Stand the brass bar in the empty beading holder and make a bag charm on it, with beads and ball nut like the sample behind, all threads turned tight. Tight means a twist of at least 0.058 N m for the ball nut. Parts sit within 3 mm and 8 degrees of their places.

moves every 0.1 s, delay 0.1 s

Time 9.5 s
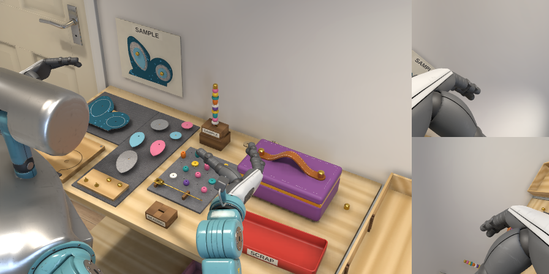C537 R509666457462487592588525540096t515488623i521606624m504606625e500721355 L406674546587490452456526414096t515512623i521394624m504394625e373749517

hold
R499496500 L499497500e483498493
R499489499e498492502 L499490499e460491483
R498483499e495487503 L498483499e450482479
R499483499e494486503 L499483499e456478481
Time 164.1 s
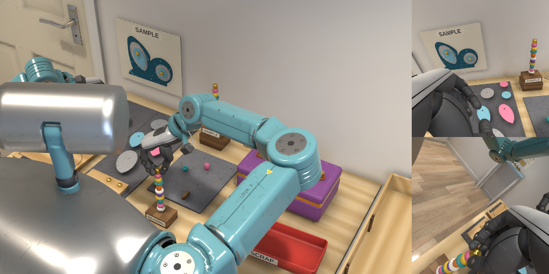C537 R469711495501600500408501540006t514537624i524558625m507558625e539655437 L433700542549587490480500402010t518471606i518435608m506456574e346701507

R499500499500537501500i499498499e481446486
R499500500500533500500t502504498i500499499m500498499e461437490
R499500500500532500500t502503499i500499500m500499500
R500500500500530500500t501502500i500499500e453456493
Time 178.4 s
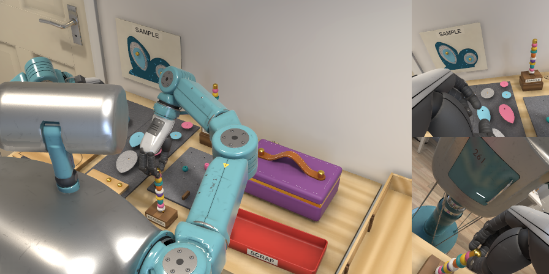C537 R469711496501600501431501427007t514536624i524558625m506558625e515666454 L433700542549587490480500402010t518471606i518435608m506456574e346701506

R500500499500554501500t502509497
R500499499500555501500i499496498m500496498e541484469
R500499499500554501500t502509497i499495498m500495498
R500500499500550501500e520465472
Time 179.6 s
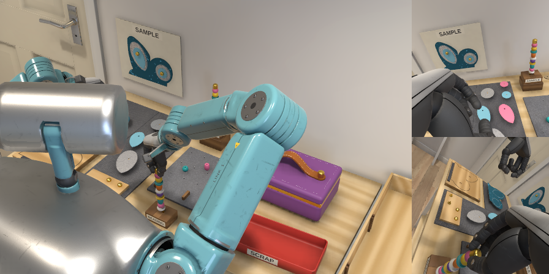C537 R469711495501600500454501589005t514537623i524557625m506557625e524625430 L433700542549587490480500402010t518471606i518435608m506456574e346701506

R499500501500535501500e499513513
R498499500500544500500e486509518
R499499501500551500500
R499499501500554500500e461501522
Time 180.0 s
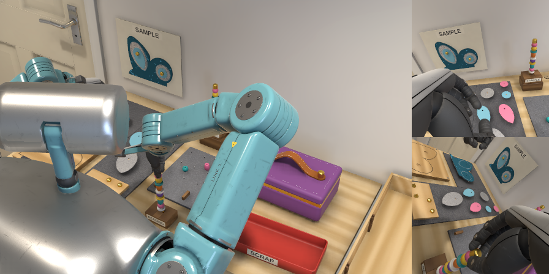C537 R469711495500600499506501600005t514537623i524557625m506557625e521628435 L433700542549587490480500402010t518471606i518435608m506456574e346701507

R499500501500554500500e470519528
R499500500500554500500e479538534
R500501500500554500500e484549534
R500501500500554499500e479547529
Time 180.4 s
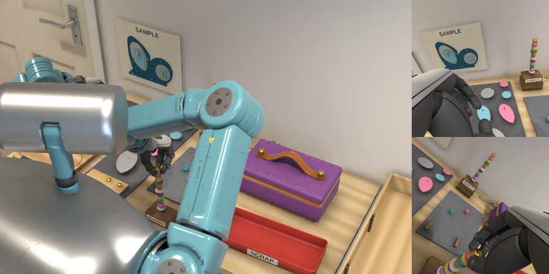C537 R468711495499600500575501566005t514537623i524557625m506557625e509636446 L433700542549587490480500402010t518471606i518435608m506456574e346701506

R500501500500548499500
R500500500500535499500
R500499499500520500500t502505499i499497499m500497499
R500500499500509500500t500501500i500499500m500499500
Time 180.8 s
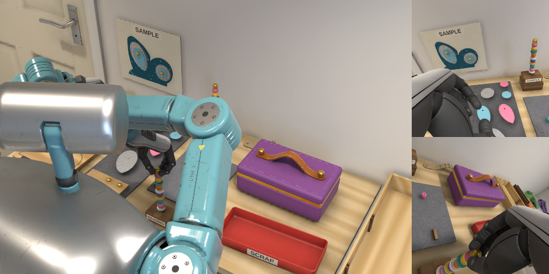C537 R468711495500600500600500504005t514537623i524557625m506557625e501649455 L433700543549587490480500402010t518471606i518435608m506456574e346701507

Rt500499500i500501500m500501500
Rt500499500i500502500m500502500
Rt500498500i500503500m500503500
Rt500498500i500503500m500503500
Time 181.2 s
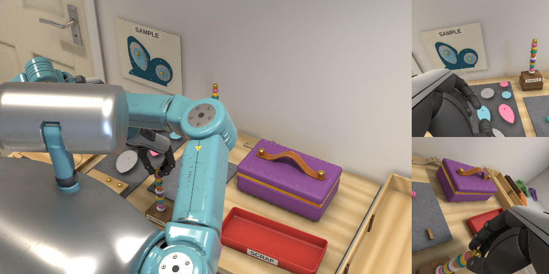C537 R468711495500600500600500496009t514535624i524559625m506558625e500650455 L433700542549587490480500402010t518471606i518435608m506456574e346701507

hold
Rt501498500m500502500
Rt501498500i500501500m500502500
Rt501498500i500501500
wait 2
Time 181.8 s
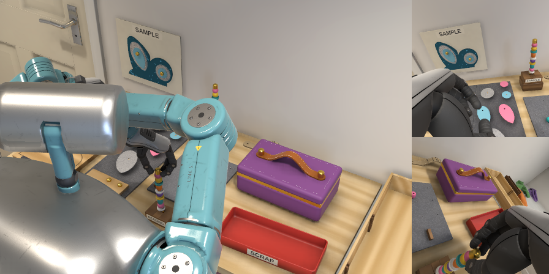C537 R468711495500600500600500496016t515531624i524562625m506563625e500650455 L433700542549587490480500402010t518471606i518435608m506456574e346701507

hold
R501500500500492500500
R501500500500482500500i500501500
R500500500500467500500e522498495
R500500499499454500500e533501492 Le501500500
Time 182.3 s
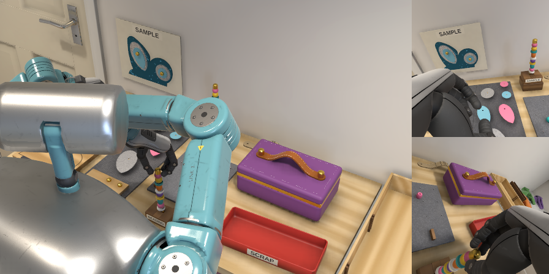C537 R468711495500600500600500509017t515531624i524563625m506563625e502649455 L433700542549587490480500402010t518471606i518435608m506456574e346701507

R501501499499447500500
R501500499500446500500e544504484
R500500499500447501500e547512482
R500500500500447501500
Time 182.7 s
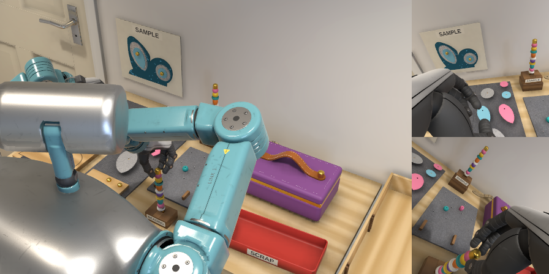C537 R468711495500600500568500573017t515531624i524563625m506563625e518650450 L433700542549587490480500402010t518471606i518435608m506456574e346701506

R501501500500446500500
R501499500500447500500
R501500499500449500500e531514477
R501500501500450500500
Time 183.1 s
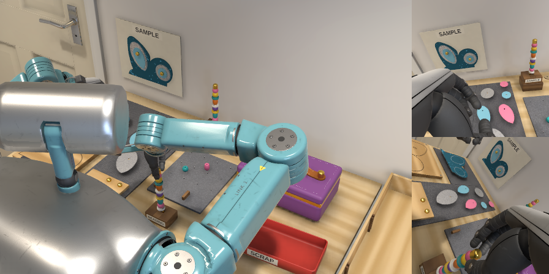C537 R468711495501600500496500600017t515531624i524563625m506563625e536656440 L433700542549587490480500402010t518471606i518435608m506456574e346701506

R501500502500452501500
R501500501499454501500
R501500501500455500500
R501500501500454500500e494517509
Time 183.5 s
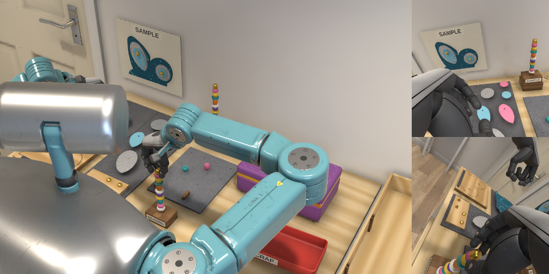C537 R469711495500600500432501573017t515531624i524563625m506563625e544663434 L433700542549587490480500402010t518471606i518435608m506456574e346701506

R501501501500452500500
R500500501500450500500
R499500501500447500500
R499500501501446500500e460506530
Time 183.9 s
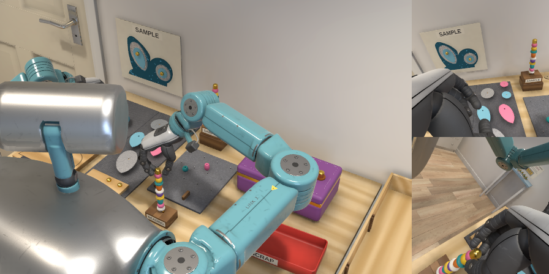C537 R469711495500600500401500513017t515531624i524563625m506563625e538671441 L433700542549587490480500402010t518471606i518435608m506456574e346701506

R499500500501446500500
R499500500500445499500e449485526
R499501500500448499500e449477522
R500500501501461499500e460480514
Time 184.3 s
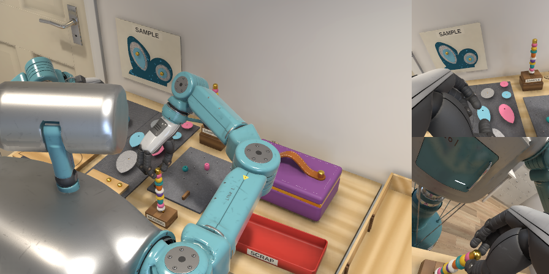C537 R469711495499600500421499438017t515531624i524563625m506563625e520671453 L433700542549587490480500402010t518471606i518435608m506456574e346701506

R501499500501475499500
R501499500501488499500
hold
R500501501500500499500
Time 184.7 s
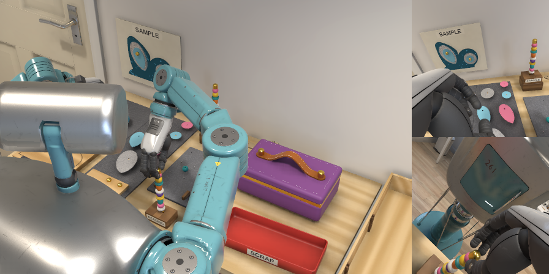C537 R469711495499600500453500412017t515531624i524563625m506563625e508666457 L433700542549587490480500402010t518471606i518435608m506456574e346701506

Rt500502500i500498500m500497500
R500500500t500504500i500497500m500495500
Ri500496500
Rt500503500i500496500
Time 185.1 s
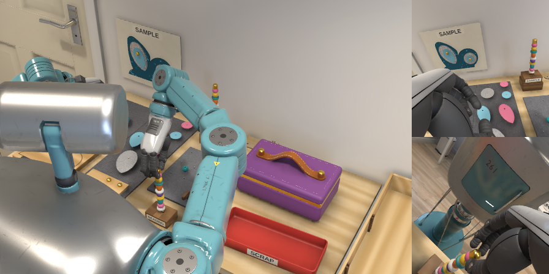C537 R469711495500600500453500412014t515532624i524562625m506561625e507666457 L433700542549587490480500402010t518471606i518435608m506456574e346701506

Ri499500500
Rt500505499i499499500m500498499
R500500500500502500500t500504499i499500500
R500500500500509500500t500504499i500498500m500497499
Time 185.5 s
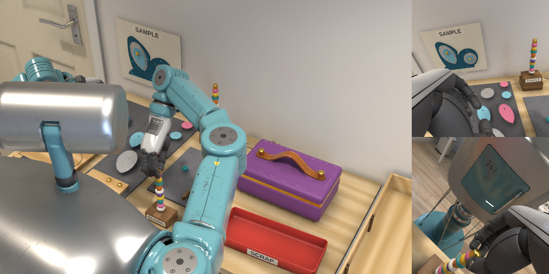C537 R469711496500600500453500412009t515535624i524560625m506559625e507666457 L433700542549587490480500402010t518471606i518435608m506456574e346701506

R500500500500518500500t501504499
R501500500500534500500t501505499i500497499m500496499e535499488
R501500499500547500500t501506498i499497499
R501500499500553500500t501507498i499496499m500497499e552495473
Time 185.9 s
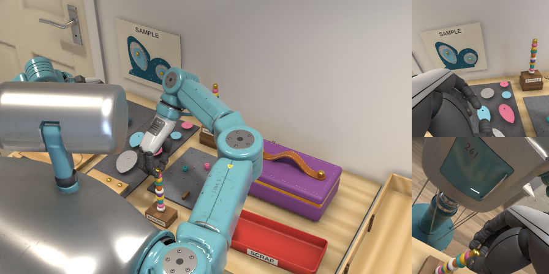C537 R469711496501600500424501435007t515536624i524559625m506557625e515666454 L433700542549587490480500402010t518471606i518435608m506456574e346701506

R500500499500554501500t501508497m500497498
R500500499500554501500t501509497i499496498m500496498e541484468
R500500499500553501500
R500500499500550501500i499496498m500495498e520467473
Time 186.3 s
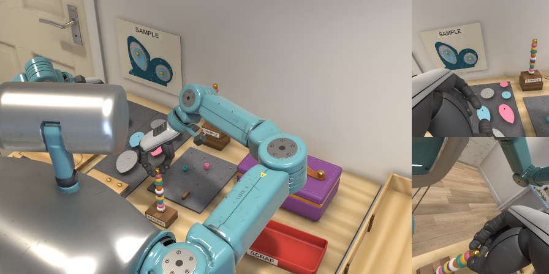C537 R469711495501600500400501508006t515537623i524559625m506557625e535663443 L433700542549587490480500402010t518471606i518435608m506456574e346701506

R500499499501547501500t502508497
R500499499501541501500e491445482
R499499499500536501500
R499499500500533500500
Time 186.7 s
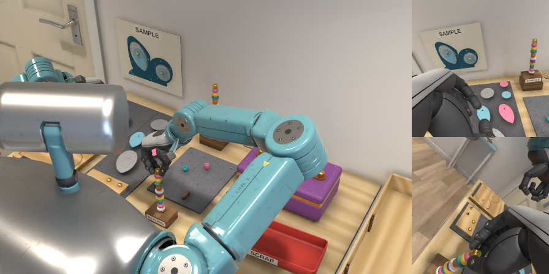C537 R469712495500600501426500567006t515537623i523559625m506557625e538645433 L433700542549587490480500402010t518471606i518435608m506456574e346701506

R499499500500532500500t502505499i500497499m500497499
R499500499499531501500e470470497
R499500499499530501500e490495503
R500500501500530501500e500508508
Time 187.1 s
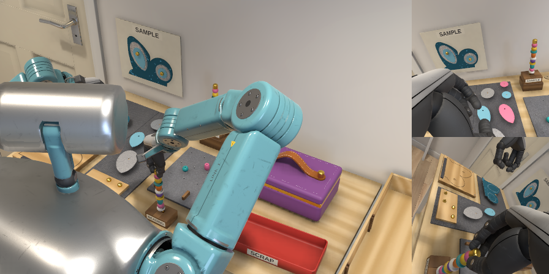C537 R468711494500600500462501593007t515536624i524559625m506557625e524625430 L433700542549587490480500402010t518471606i518435608m506456574e347701507

R500500501500536500500e495509513
R499500500500545500500t502508498
R498499500500552500500t501507498
R498499501501554500500t502507498i499497499e465509525
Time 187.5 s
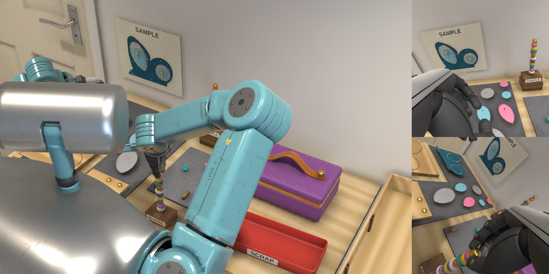C537 R469711495500600499519501598006t515537624i524559625m506557625e520627435 L433700542549587490480500402010t518471606i518435608m506456574e346701506

R499500501500554500500t502508497i499496499m500496498e476529532
R500501501500554500500t502509497e484544535
R500500500500554500500e484552534
R499500500499554500500m499495498e482549528
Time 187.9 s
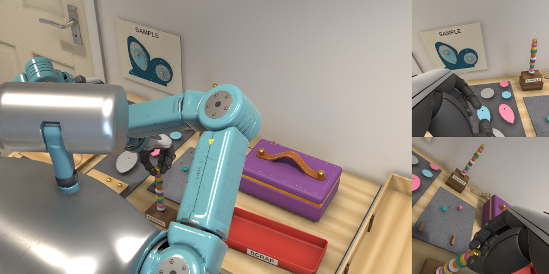C537 R468711495500600501583500555006t515537624i524559625m507557625e509637447 L433700542549587490480500402010t518471606i518435608m506456574e347701507

R500501500499546500500
R500501499499532499500t502508497
R500500499500518499500t501504499i499498499m500498499
Rt500499500i500501500m501500500
